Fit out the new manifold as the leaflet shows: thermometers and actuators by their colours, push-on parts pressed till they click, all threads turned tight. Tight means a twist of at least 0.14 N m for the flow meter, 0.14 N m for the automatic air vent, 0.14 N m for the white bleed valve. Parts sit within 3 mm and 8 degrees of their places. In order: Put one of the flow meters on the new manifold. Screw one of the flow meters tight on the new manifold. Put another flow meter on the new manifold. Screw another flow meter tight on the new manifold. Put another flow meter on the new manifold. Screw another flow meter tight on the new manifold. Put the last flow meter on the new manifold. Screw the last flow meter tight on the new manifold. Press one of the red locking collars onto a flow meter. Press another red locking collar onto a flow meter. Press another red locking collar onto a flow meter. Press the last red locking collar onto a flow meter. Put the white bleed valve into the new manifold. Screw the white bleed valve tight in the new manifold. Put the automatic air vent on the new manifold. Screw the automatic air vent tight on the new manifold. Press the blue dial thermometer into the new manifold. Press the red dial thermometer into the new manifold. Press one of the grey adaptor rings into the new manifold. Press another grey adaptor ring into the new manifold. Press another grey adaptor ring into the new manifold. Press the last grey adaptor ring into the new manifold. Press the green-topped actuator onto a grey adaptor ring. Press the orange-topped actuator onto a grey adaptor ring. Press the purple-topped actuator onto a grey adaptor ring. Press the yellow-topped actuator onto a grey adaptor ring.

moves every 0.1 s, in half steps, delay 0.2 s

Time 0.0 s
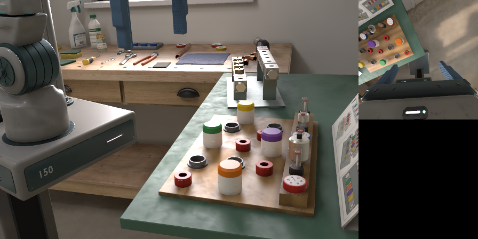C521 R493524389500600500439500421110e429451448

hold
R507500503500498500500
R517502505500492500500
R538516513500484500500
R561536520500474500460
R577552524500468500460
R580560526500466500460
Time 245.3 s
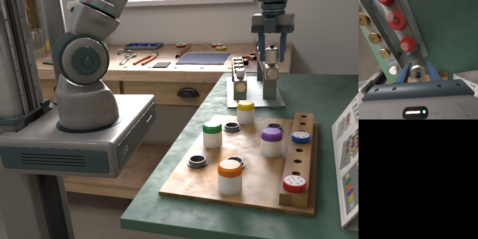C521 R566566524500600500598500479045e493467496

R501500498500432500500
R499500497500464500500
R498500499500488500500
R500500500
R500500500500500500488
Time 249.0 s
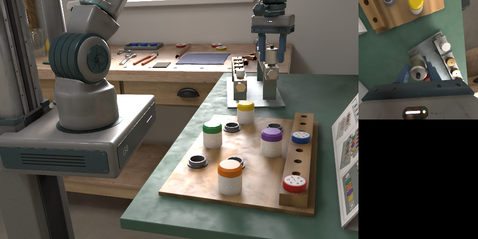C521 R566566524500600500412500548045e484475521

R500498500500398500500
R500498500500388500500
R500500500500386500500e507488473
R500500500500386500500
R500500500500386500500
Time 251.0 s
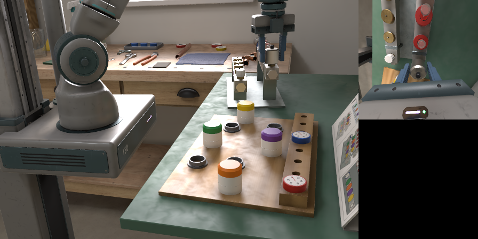C521 R566566524500600500597500524045e494467493

R498500499500488500500
hold
R500500500500500500489
hold
hold
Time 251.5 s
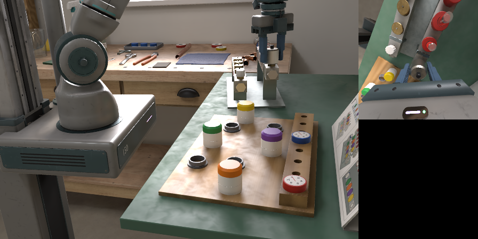C521 R566566524500600500592500540045e494467492

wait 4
R500500500500500500496
hold
hold
R500500500500524500500
R500500500500550500500
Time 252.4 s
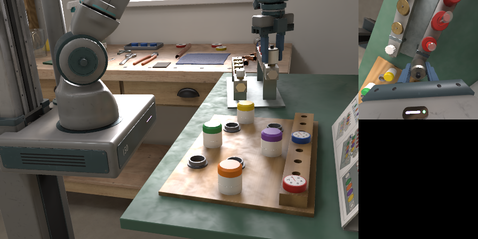C521 R566566524500600500592500540037e494467492

R500500500500580500500
R500500500500602500500
R500500500500612500500
R500500500500614500500
R500500500500616500500
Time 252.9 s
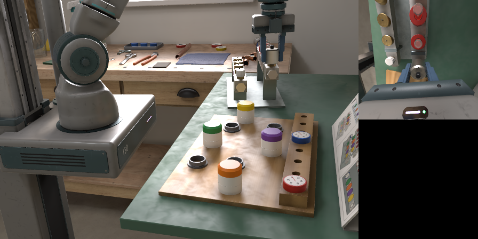C521 R566566524500600500598500478037e492467496

R500500500500616500500e487504532
R500500500500616500500
R500500500500616500500
R500500500500616500500
R500500500500614500500
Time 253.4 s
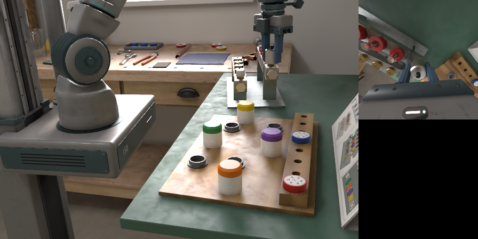C521 R566566524500600500531500405037e490468504

R500500500500614500500
R500500500500616500500e489510534
R501502498500616500500
R501502498500616500500
R501502498500618500500
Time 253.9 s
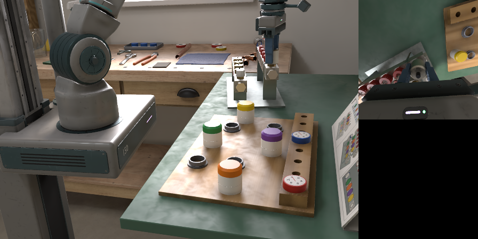C521 R566566524500600500435500424037e487470511

R501502498500620500500
R500502500500618500500e489516539
R499502502500614500500
R499502502500594500500
R500502500500570500500
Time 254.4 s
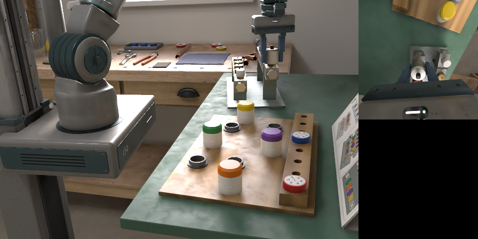C521 R566566524500600500401500516038e485474520

R500502500500540500500
hold
hold
hold
hold
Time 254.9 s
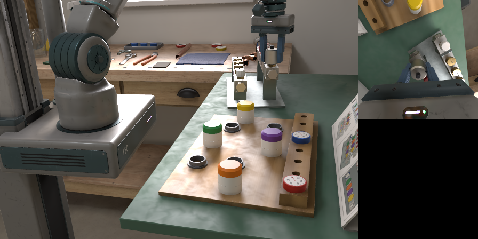C521 R566566524500600500417500555037e484475522

R500500500500502500511
hold
hold
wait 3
R500486500
R501468498
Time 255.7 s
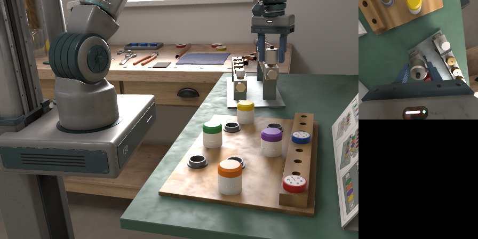C521 R566567524500600500417500556048e484475522

R500446496500498500500
R498434488500494500500
R498446461500476500500
R497472426500458500500
R497502395500442500500
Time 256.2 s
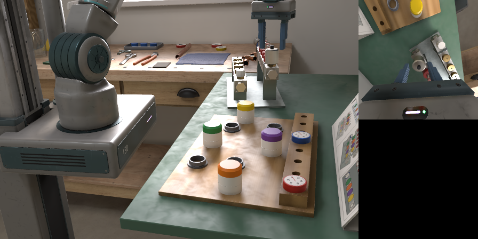C521 R566554521501600500413501550048e481470517

R497522383500434500503e513480447
R497534378500432500500
R496540380500432500500
R496544380500432500500
R495546382498432499500
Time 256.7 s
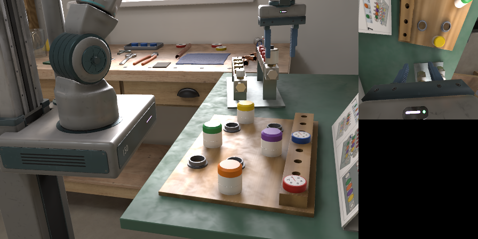C521 R565560492500600500400501495051e485465503

R497550385498432499500
R498550385498432499500
R497554385500434500500
R497556389500436500500
R496556397500440500500
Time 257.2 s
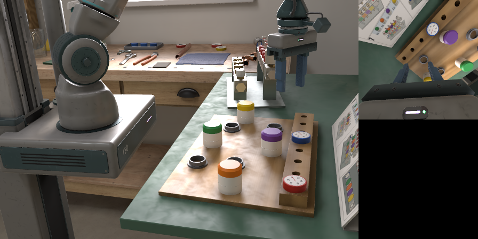C521 R564573461500600500420500439051e495467488

R498552409498448499500
R500542435498464499500
R500530463500478500500
R499514487500490500500
hold
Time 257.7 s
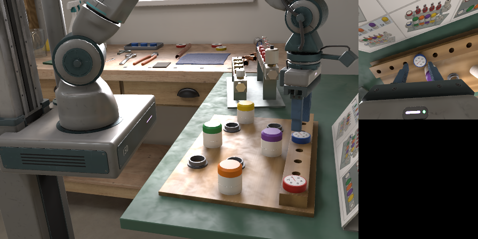C521 R564585441500600500450500413051e503472475

hold
hold
hold
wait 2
R502512501
R503522499
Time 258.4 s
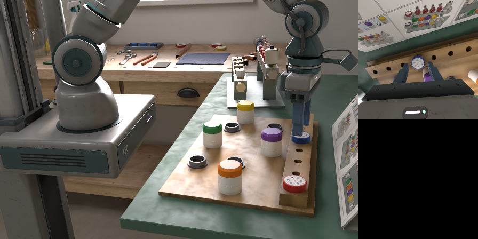C521 R564585441500600500451500413051e503472475

R501528498
R500524500e514512503
R498514499
R500506500
R500500500
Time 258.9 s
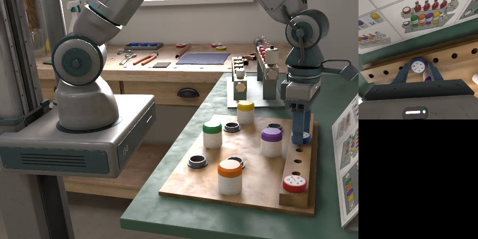C521 R564591441500600500451500413051e506474475

hold
R500498500500500500460
R500500500500500500460
R500500500500500500460
R500500500500500500490
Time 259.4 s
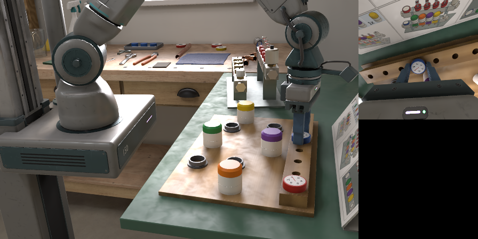C521 R564591441500600500451500413038e506474475

R500498500500500500490
R500486500500500500490
R500470500
R499448502
R499432508
R496412531500498500500
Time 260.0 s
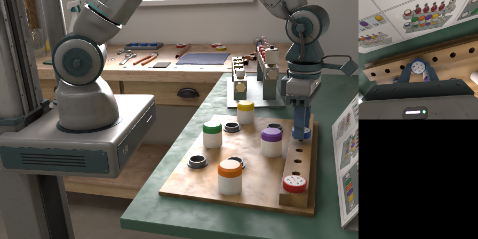C521 R564585441500600500451500413038e503472475

R493400560500496500500
R492406590500496500500
R490420606500496500500
R489438618499494502500
R489448625500494500500
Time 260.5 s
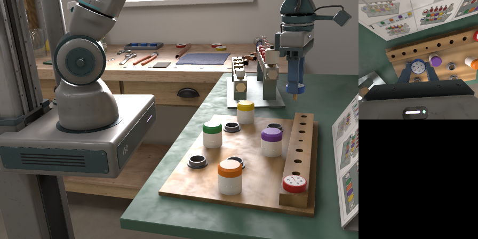C521 R563562458501600500453500412038e488462482

R489458629502494501500
R489466631502494501500e468492537
R489474631500494500500
R490478634500494500500
R490482634500494500500
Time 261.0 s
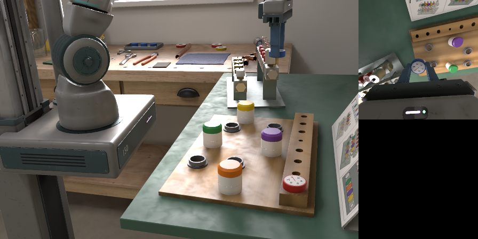C521 R560552491501600499458500409038e478458491

R488486633502494501500
R487492635502494501500
R489496636502494501500
R489500636500494500500
R489504636500494500500
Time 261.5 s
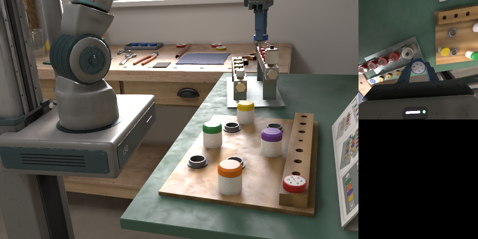C521 R556549526500600500463500407038e477461501

R489508636500494500500e511532565
R488512633502494501500e512540567
R488520633502494501500
R489526631500494500500
R492534628501494498500
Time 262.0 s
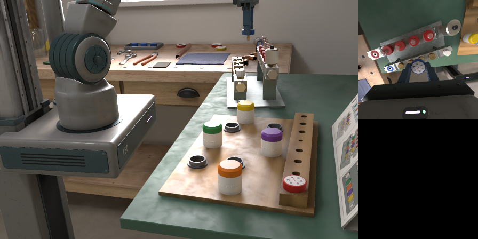C521 R553551562500600499468499405038e480470517

R491546626501494498500
R491560608502496501500
R493570588502496501500
R496564552
R497546523
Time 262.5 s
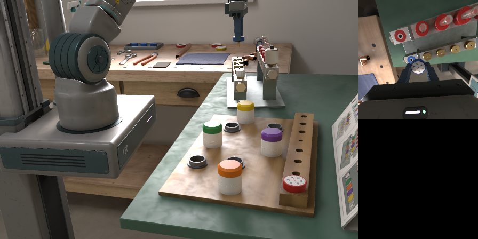C521 R551564591500600499472499404038e486488534

R500522504
hold
hold
hold
hold
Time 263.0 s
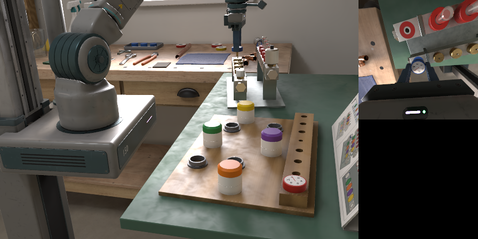C521 R551571594500600500473500404038e487491537

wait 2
R498508499
R498516499
R498524499
R498524499
R501524498
R501526498
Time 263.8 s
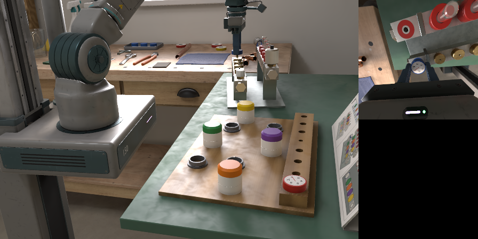C521 R550575595500600500473500404038e487492537

R501530498
R501530498
R501536498
R501540498
R501534498
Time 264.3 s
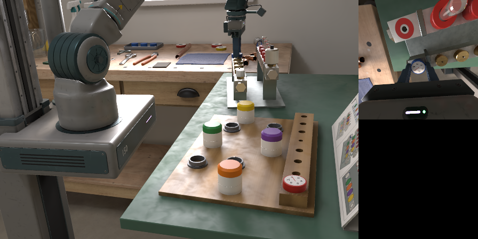C521 R550578595501600500473501404038e488493538

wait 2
R501524498
R501514498
R501506498
R501498498
R501496498
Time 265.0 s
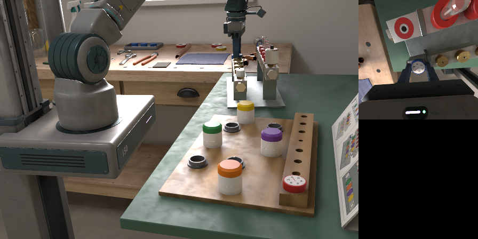C521 R550578595501600500473501404038e488493538

hold
hold
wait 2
R499496497500500500513
hold
hold
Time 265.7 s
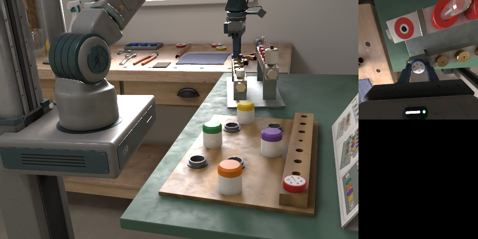C521 R550578594501600500473500404050e488493538

hold
hold
R500500500
hold
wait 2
R500494500e496496505
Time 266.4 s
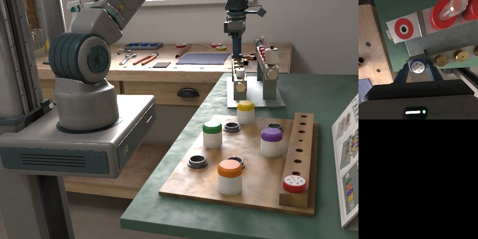C521 R550577594500600500473500404051e488493538

R500482500e496484505
R498466499e499468504
R501458498e500460500
R501462498e502462501
R500480500e502476501
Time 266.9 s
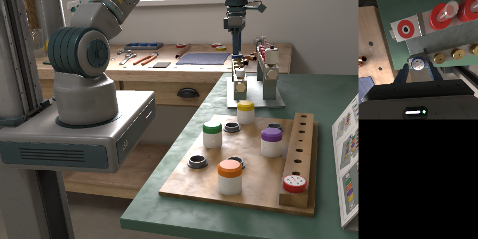C521 R550571594500600500473500404051e487487538

hold
hold
hold
hold
R499496497
R500492485
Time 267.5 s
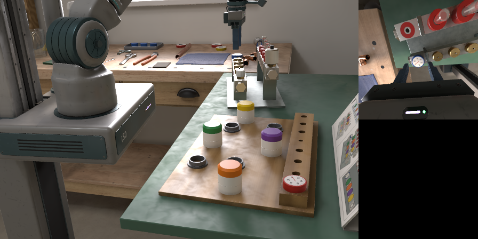C521 R550569594500600500473500404051e487484538

R498486467
R500484431500502500500
R500488399
R498494376500502500500
R497498367500502500500
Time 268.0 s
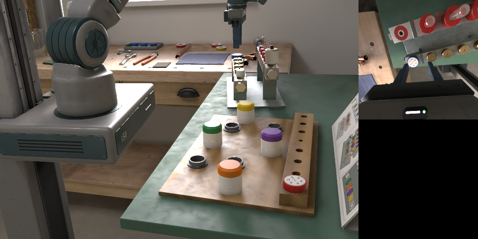C521 R550566585500600500472500404051e485475531

R498502364498504499500
R498504364
R497506363499502502500
R497508363499502502500
R498508364500504500500
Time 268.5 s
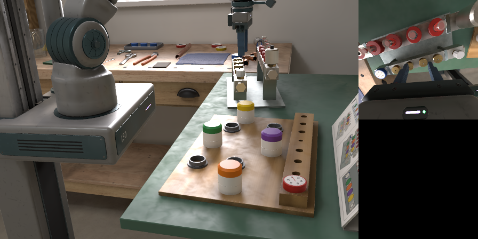C521 R550567550501600500470500405051e483460514

R498508366498504499500e496476451
R498510366
R498512366499502502500
R498510364500504500500
R498510364
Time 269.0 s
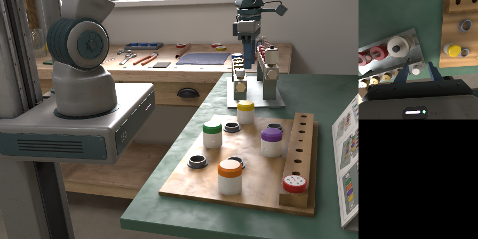C521 R549569515501600500468500405051e482454500

R498512366498504499500
R498514366
R498514364499502502500
R498512364500502500500
R498514366500504500500
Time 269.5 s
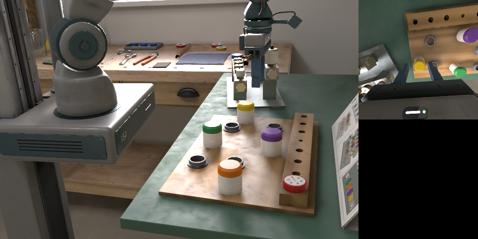C521 R549572480500600500465500406051e486453486

R498514366
R498514366498504499500e532516452
R500514364
R498516366500504500500
R498518366
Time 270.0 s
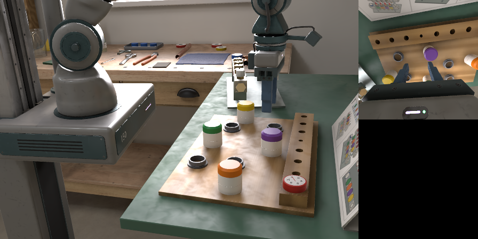C521 R549576444500600500462500407051e494456472

R498518364498502499500
R499518366498502499500
R498520374498504499500
R497522385
R497520415500502500500
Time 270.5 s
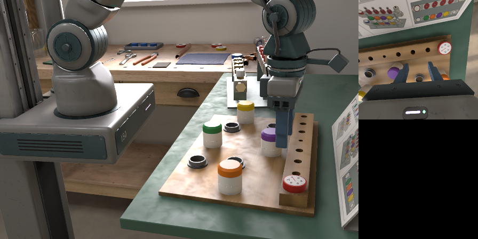C521 R548580410500600500460500408051e502464454

R499514448
R500508478
R500502494
hold
hold
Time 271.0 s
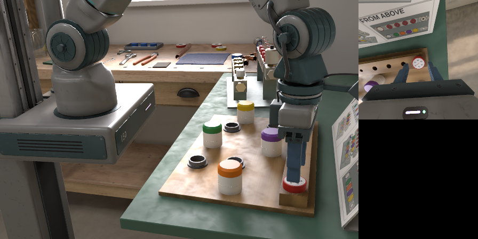C521 R548584394500600500459500409051e504469445

hold
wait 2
R500512500
R500526500
R500532500
R500528500
